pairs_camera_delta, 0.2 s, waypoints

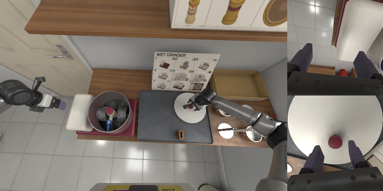R 351 67 779, 0 36 93, -54 -78 30, 57. L -459 52 560, 0 36 93, 100 4 -2, 94. Base. Head 0 69. Camera 1672, 0 -36 -93

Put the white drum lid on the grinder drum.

R: position x=+0 y=+4 z=+9 | L: position x=+1 y=+0 z=+0 rotation rx=+0.1 ry=-0.2 rz=-0.4 | base forward=+0 left=+0 turn_left=+0.0 | head pan=+0.3 tilt=-0.1
